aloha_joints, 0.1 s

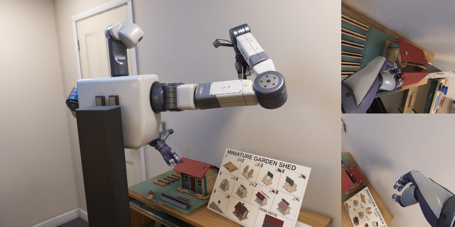R joints 86 96 -40 121 98 -96 27, 363 -424 588, 0 0 -100, 100 0 0, 14, tips 15 32 124, 23 61 126, 6 61 125, -10 40 66, -21 39 59. L joints 44 19 -63 69 101 -65 54, 466 -66 166, -68 -72 -12, -47 31 83, 0, tips 16 -39 124, 24 -54 125, 5 -53 125, -10 -43 56, -22 -42 51. Torso joints 920. Base. Camera -943 -630 668, 91 39 -15, 38 -92 -7
[0.760, 0.334, -1.108, 1.209, 1.763, -1.140, 0.949, 0.00, 0.016, -0.039, 0.124, 0.024, -0.054, 0.125, 0.005, -0.053, 0.125, -0.010, -0.043, 0.056, -0.022, -0.042, 0.051, 1.502, 1.678, -0.693, 2.105, 1.719, -1.678, 0.471, 0.15, 0.015, 0.032, 0.124, 0.023, 0.061, 0.126, 0.006, 0.061, 0.125, -0.010, 0.040, 0.066, -0.021, 0.039, 0.059, 0.920, 0.000, 0.000, 0.000]

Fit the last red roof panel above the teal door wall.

[0.758, 0.332, -1.107, 1.206, 1.764, -1.138, 0.954, 0.00, 0.018, -0.062, 0.115, 0.022, -0.045, 0.121, 0.005, -0.042, 0.119, -0.010, -0.042, 0.056, -0.022, -0.041, 0.051, 1.502, 1.680, -0.694, 2.105, 1.720, -1.676, 0.471, 0.15, 0.015, 0.032, 0.124, 0.023, 0.062, 0.126, 0.006, 0.062, 0.125, -0.010, 0.040, 0.065, -0.022, 0.039, 0.059, 0.921, 0.000, 0.000, 0.000]
